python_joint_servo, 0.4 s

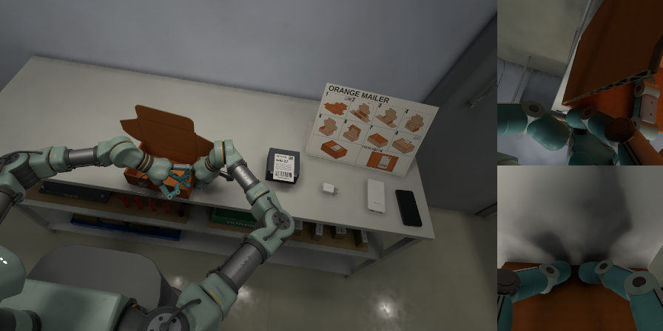R joints 69 37 -72 85 -114 88 48, 554 -130 821, 0 45 -89, -86 46 22, 15, tips 0 -18 145, 10 2 145, -16 8 146. L joints 73 20 -81 94 -105 55 101, 502 -118 882, 3 -75 -66, 66 51 -55, 13, tips 0 -5 143, 16 -9 108, -17 -9 108. Torso joints 304. Base. Camera 46 -313 1754, 55 0 -84, 13 -99 9
right.servo_j([1.211, 0.641, -1.263, 1.479, -1.986, 1.543, 0.829])
right.gripper.move(0.015)
right.move_thumb(0.000, -0.018, 0.145)
right.move_index(0.010, 0.002, 0.145)
right.move_middle(-0.016, 0.008, 0.146)
left.servo_j([1.273, 0.354, -1.417, 1.646, -1.828, 0.957, 1.769])
left.gripper.move(0.013)
left.move_thumb(0.000, -0.005, 0.143)
left.move_index(0.016, -0.009, 0.108)
left.move_middle(-0.017, -0.009, 0.108)
torso.move(0.304)
base.move(0.000, 0.000, 0.000)

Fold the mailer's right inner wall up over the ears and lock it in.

right.servo_j([1.221, 0.638, -1.272, 1.483, -1.997, 1.552, 0.839])
right.gripper.move(0.000)
right.move_thumb(0.000, -0.005, 0.138)
right.move_index(-0.009, -0.005, 0.133)
right.move_middle(0.005, -0.003, 0.133)
left.servo_j([1.315, 0.389, -1.404, 1.697, -1.811, 1.006, 1.789])
left.gripper.move(0.028)
left.move_thumb(0.000, 0.028, 0.156)
